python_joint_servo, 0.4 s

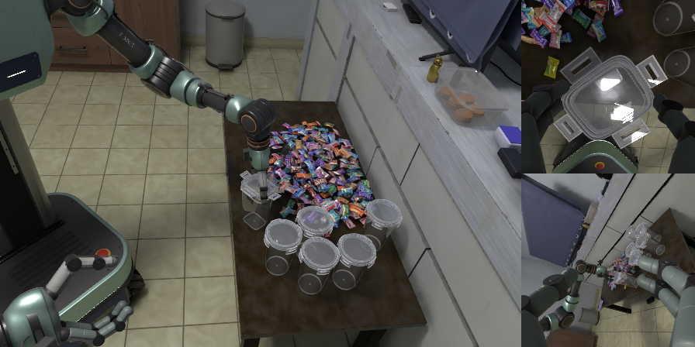R joints 24 9 86 87 -79 83, 595 -73 805, 26 96 -12, 45 -23 -86, 66, tips 0 -42 141, 12 41 143, -12 41 143. L joints 9 35 89 31 -92 135, 483 460 557, 10 7 -99, 72 -69 3, 96, tips 0 59 146, 12 -51 147, -12 -58 147. Torso joints 476. Camera 935 -230 1383, -40 60 -69, 78 62 9
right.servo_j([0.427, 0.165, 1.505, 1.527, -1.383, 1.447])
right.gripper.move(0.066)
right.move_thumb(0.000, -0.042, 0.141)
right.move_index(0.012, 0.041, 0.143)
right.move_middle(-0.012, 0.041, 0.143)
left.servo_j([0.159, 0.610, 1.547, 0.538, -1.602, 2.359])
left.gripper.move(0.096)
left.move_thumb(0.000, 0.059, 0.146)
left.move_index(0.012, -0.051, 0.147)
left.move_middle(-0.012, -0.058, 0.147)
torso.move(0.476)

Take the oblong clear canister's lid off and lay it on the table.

right.move_thumb(0.000, -0.043, 0.141)
right.move_index(0.012, 0.041, 0.142)
right.move_middle(-0.012, 0.041, 0.142)
left.servo_j([0.166, 0.617, 1.564, 0.543, -1.627, 2.367])
left.gripper.move(0.081)
left.move_thumb(0.000, 0.052, 0.146)
left.move_index(0.012, -0.045, 0.147)
left.move_middle(-0.012, -0.050, 0.148)
